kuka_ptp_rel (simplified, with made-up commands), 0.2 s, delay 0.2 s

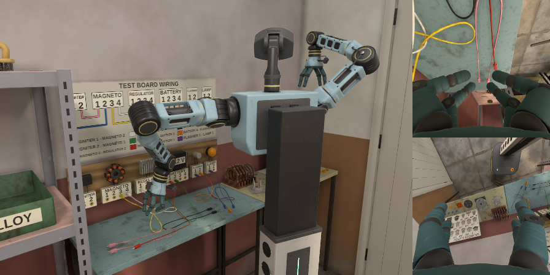R joints 32 140 -4 105 143 -108 -83, 265 -393 625, 0 0 -100, 0 100 0, 112, tips 19 -66 131, 19 66 131, -19 66 131, -19 -66 131. L joints 65 103 -117 128 40 -63 54, 211 473 120, -4 34 -94, -99 -12 -1, 29, tips 19 23 109, 19 -23 109, -19 -18 131, -19 18 131. Torso joints 849. Base. Camera -946 686 692, 90 -37 -22, -38 -93 -1

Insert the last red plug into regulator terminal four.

R: PTP_REL {A1 0.20, A2 -0.14, A3 -0.25, A4 0.39, A5 -0.14, A6 0.24, A7 0.09}
L: PTP_REL {A1 -1.61, A2 -4.31, A3 -2.95, A4 -4.85, A5 -1.69, A6 4.05, A7 5.71}
L: GRIP(29.9)
SET_torso({t1 1.9})
